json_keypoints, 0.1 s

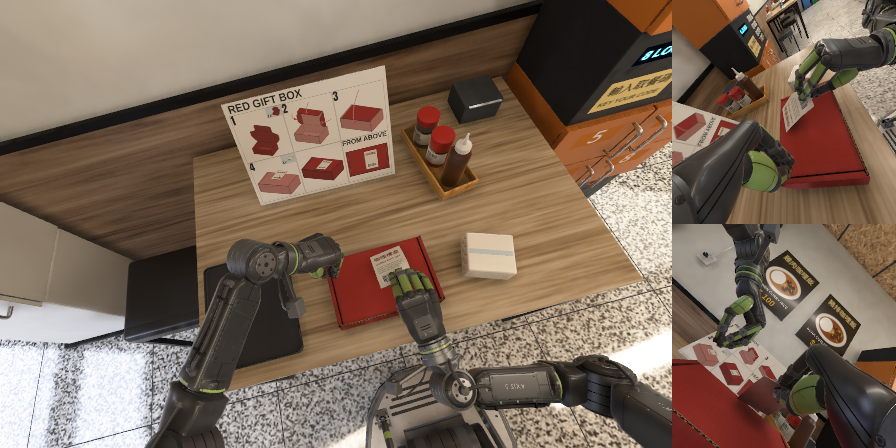R 458 44 149, 89 -1 -46, 46 15 87, 0, tips 15 40 124, 21 50 125, 4 51 124, -13 47 122, -27 49 109. L 511 174 143, -9 -3 -100, -32 95 0, 0, tips 13 -42 123, 22 -50 125, 4 -51 125, -13 -51 122, -27 -53 110. Base. Camera 313 143 796, 43 -1 -90, -26 -96 -11
{"right": {"points": [351.4, 45.8, 205.2, 453.0, 42.7, 140.7, 462.2, 45.7, 158.2], "thumb": [15.3, 39.6, 123.9], "index": [20.5, 50.0, 125.4], "middle": [4.3, 50.9, 123.8], "ring": [-12.6, 47.1, 121.9], "little": [-27.1, 49.1, 109.4]}, "left": {"points": [522.0, 177.4, 262.5, 507.7, 183.1, 143.1, 514.0, 164.2, 143.1], "thumb": [13.3, -42.1, 122.7], "index": [22.2, -49.9, 125.5], "middle": [3.9, -51.0, 124.9], "ring": [-12.8, -50.9, 121.6], "little": [-27.5, -53.4, 109.7]}, "base": [0.0, 0.0, 0.000]}

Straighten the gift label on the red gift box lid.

{"right": {"points": [345.8, 45.6, 184.8, 447.4, 43.1, 120.1, 456.6, 46.2, 137.6], "thumb": [18.8, 52.3, 119.6], "index": [20.3, 47.4, 124.2], "middle": [4.5, 46.5, 121.4], "ring": [-12.5, 47.0, 121.9], "little": [-27.2, 49.0, 109.4]}, "left": {"points": [521.9, 176.1, 262.5, 507.5, 182.1, 143.1, 513.8, 163.1, 143.1], "thumb": [13.3, -44.6, 122.3], "index": [22.6, -51.4, 125.8], "middle": [3.9, -50.4, 124.4], "ring": [-12.8, -51.4, 121.6], "little": [-27.4, -53.9, 109.7]}}
